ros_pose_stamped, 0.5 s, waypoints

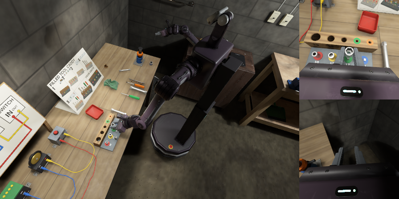R 642 -279 221, 83 3 -56, 3 -100 -1, 30. L 273 647 81, 67 32 -67, 42 -91 0, 23. Base. Camera -160 976 1100, 31 -52 -79, -76 -64 13
right_pose: {position: {x: 0.6424, y: -0.2794, z: 0.2206}, orientation: {x: -0.884, y: -0.010, z: -0.467, w: 0.009}}
right_gripper: {position: 0.0300}
left_pose: {position: {x: 0.2731, y: 0.6472, z: 0.0810}, orientation: {x: -0.892, y: -0.196, z: -0.397, w: 0.090}}
left_gripper: {position: 0.0231}
base: {forward: 0.0000, left: 0.0000, turn_left: 0.000}

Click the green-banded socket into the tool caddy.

right_pose: {position: {x: 0.6425, y: -0.2794, z: 0.2206}, orientation: {x: -0.884, y: -0.010, z: -0.467, w: 0.009}}
left_pose: {position: {x: 0.2686, y: 0.6431, z: 0.0604}, orientation: {x: -0.896, y: -0.174, z: -0.402, w: 0.077}}
left_gripper: {position: 0.0000}
